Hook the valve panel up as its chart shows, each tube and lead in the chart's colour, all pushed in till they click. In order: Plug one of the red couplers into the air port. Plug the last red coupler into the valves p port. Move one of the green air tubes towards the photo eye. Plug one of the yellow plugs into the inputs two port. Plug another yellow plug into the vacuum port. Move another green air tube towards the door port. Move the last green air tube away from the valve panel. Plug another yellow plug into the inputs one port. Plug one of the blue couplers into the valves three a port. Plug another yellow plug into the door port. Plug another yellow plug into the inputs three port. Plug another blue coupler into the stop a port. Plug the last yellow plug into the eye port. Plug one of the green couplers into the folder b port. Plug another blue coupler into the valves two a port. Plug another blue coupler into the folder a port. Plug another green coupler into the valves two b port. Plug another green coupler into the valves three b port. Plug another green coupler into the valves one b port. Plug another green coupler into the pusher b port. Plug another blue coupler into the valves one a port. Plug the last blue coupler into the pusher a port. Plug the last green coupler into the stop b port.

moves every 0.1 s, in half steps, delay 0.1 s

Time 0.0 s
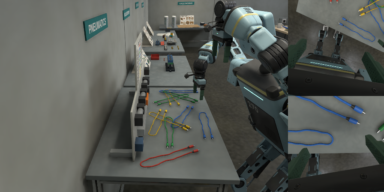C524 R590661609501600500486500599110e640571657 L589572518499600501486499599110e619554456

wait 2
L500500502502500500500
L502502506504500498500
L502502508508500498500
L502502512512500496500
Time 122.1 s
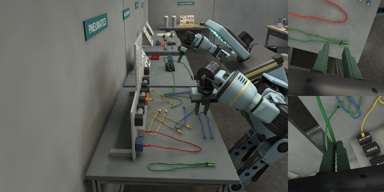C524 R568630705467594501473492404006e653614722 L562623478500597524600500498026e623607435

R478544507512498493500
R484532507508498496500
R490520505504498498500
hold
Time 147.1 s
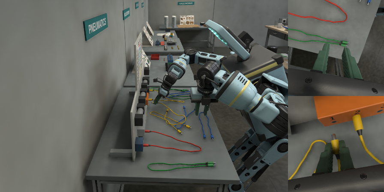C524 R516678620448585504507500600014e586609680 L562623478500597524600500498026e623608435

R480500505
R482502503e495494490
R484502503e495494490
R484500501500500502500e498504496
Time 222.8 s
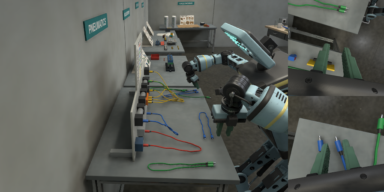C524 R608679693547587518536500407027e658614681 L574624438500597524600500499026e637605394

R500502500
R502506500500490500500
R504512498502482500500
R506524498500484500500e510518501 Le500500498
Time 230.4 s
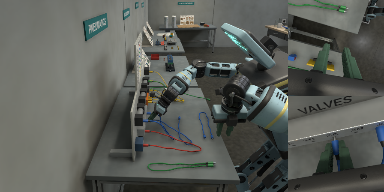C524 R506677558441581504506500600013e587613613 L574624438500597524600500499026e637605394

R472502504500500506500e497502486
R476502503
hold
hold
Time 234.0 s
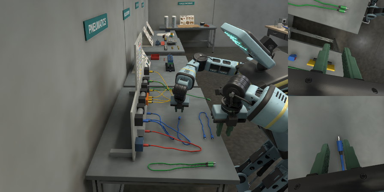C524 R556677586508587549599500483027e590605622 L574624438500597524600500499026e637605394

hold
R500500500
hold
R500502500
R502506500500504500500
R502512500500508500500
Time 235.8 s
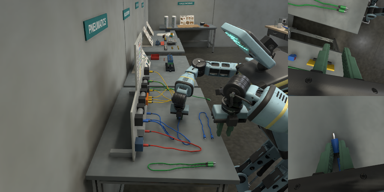C524 R557690586512586549597500477013e589613620 L574624438500597524600500499026e637605394

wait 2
R496488502
R496466502e504472506
R498428502500496500500e506454508
R498398504500492500500e513440515
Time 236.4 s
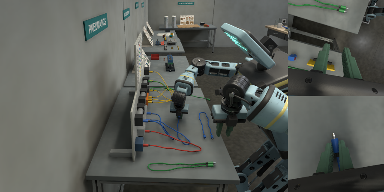C524 R556687586511587549597500477013e589611620 L574624438500597524600500499026e637605394

R490378509500478500500e521420517 Le500500500
R483374515500460498500e529406516
R475394523500442500500e533420526
R470420530500430500500e536444542
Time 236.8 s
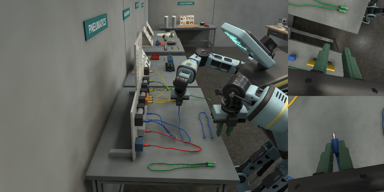C524 R554662588503587550600500495013e593594624 L574624438500597524600500499026e637605394

R468450532502424500500
R466468532500422500500
R464478532500422500500
R464478532500422502500
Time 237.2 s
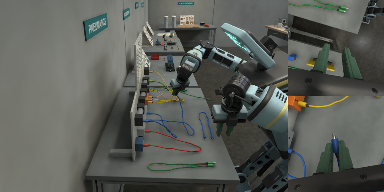C524 R547649595476587543587500549012e601587635 L574624438500597524600500499026e637605394

R466478532500422502500
R466478532500422500500
R464480530502426500500
R459484526502434500500
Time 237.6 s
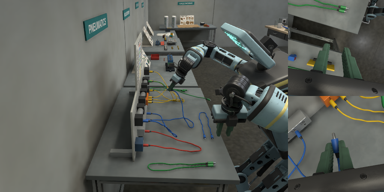C524 R539644602455587519539500592013e613591654 L574624438500597524600500499026e637605394

R447492521500450500500e511518519
R437500515500468500500e494510498
R432506510500484500500e475510479
R434510506e468512472
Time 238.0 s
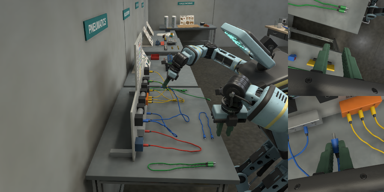C524 R529643606451587504509500600013e613594655 L574624438500597524600500499026e637605394

R450510503e475510475
R470506502e485502483
R488500501e494500492
hold
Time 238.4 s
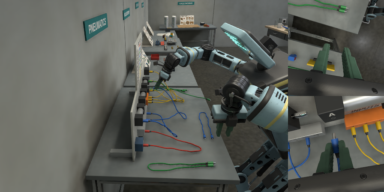C524 R517645607451587503507500600013e608595650 L574624438500597524600500499026e637605394

hold
hold
hold
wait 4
R486498505
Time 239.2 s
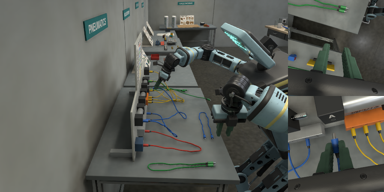C524 R517645607451587503507500600013e608595650 L574624438500597524600500499026e637605394

R474496509500498498500
R474498509
R480502507
R484504503
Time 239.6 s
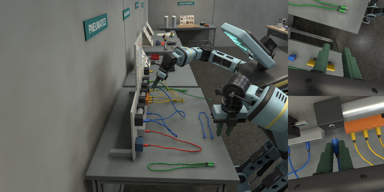C524 R513644609452588503506500600013e606596648 L574624438500597524600500499026e637605394

R484504501
R484502501500500502500
R484500501
R478500503500500504500
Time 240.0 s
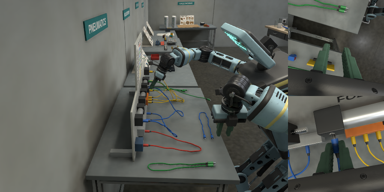C524 R510645609451587503506500600013e604597646 L574624438500597524600500499026e637605394

R474500503
R476500503500500506500
R482502503
hold
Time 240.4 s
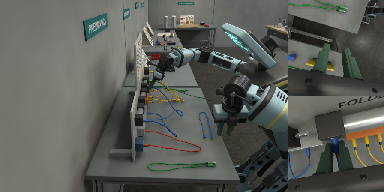C524 R508645609451587503506500600013e603598644 L574624438500597524600501498026e637605395

hold
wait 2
R492500502500500502500
R502498502500500500500
R504498500
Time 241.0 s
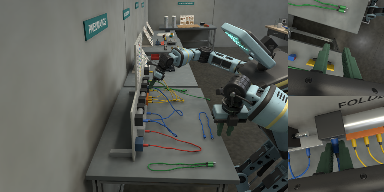C524 R508645609452587503506500600013e603598644 L574624438500597524600500499026e637605394

hold
hold
hold
R502498500500500498514
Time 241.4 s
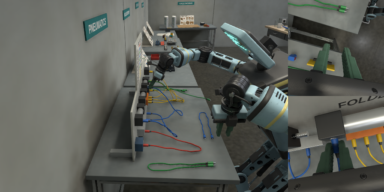C524 R508645609451587503506500600013e603598645 L574624438500597524600500499026e637605394

hold
hold
hold
R502500500
R512496499e508486506
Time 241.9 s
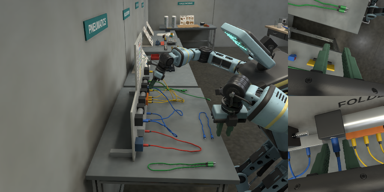C524 R509644609452588503506500600027e603598645 L574624438500597524600500499026e637605394

R526490499e517482515
R546480499500496500500
R562478505500488500500
R567488516502472496500
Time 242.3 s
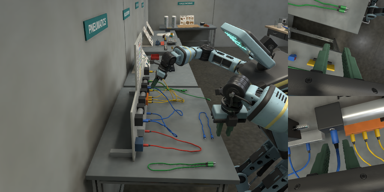C524 R514642609452588502505500600027e607595649 L574624438500597524600500499026e637604394

R566502526502454492500
R564514537503438486500
R565522545507428482500
R565524547509422481500e534518532
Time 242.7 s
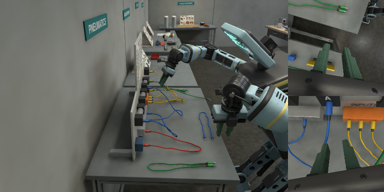C524 R529642614458590489473499596027e617598661 L574624438500597524600500499026e637605394

R565524547511420481500
R565522547515422483500
R565524547517422485500
R565524547517422489500
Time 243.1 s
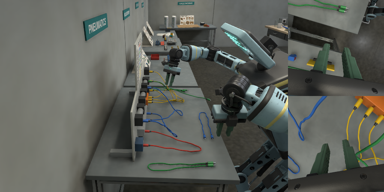C524 R543647624481596479424499565027e624602667 L574624438500597524600500499026e637605394

R565524547518422493500e529506518
R571524546516422497500
R579522546512422497500
R587522545508422500500
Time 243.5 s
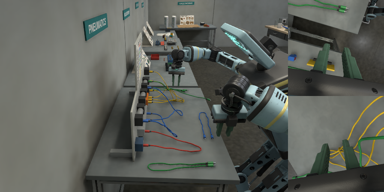C524 R558652634497599484401499512027e631605672 L574624438500597524600500499026e637605395

R595522545504422500500
R601524545502422500500
R605524544498422498500
R605522544498422496500
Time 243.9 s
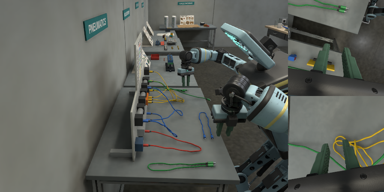C524 R578657644505599489411500454027e647611679 L574624438500597524600500499026e637605395

R605522544498422496500
R604524542498422494500
R604526542498422494500
R600532543500424496500
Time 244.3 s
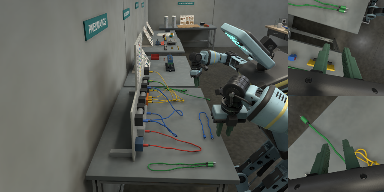C524 R601662654514599492451500413027e666617682 L574624438500597524600500499026e637605394

R592542539502430498500e592534491 Le498500500
R572558530502446498500e577530488
R547566521500462500500e557522487
R525554511500480500500
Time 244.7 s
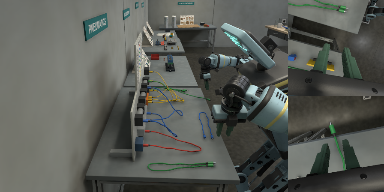C524 R621671662518598500500500400027e686624680 L574624438500597524600500499026e637605394

R508536504
hold
R500504500500500500500
hold
